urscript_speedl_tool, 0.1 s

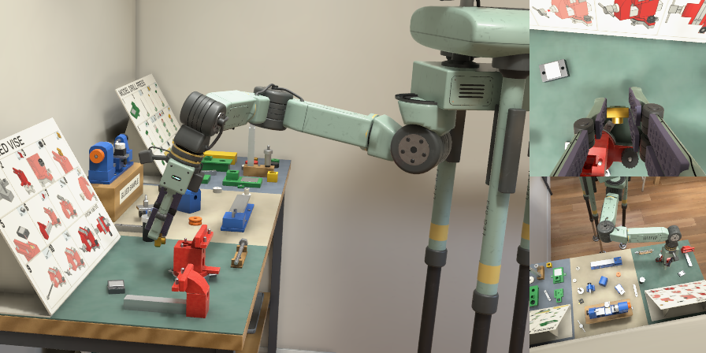R -192 466 1422, -35 94 0, 2 0 100, 25. Base. Camera 1355, 1 24 97, 100 -4 0

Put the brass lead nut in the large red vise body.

speedl(in_tool([-0.061, -0.073, -0.148, -0.10, 0.02, 0.26]), a=5)
rq_move(254)
set_base([0.000, 0.000, 0.00])
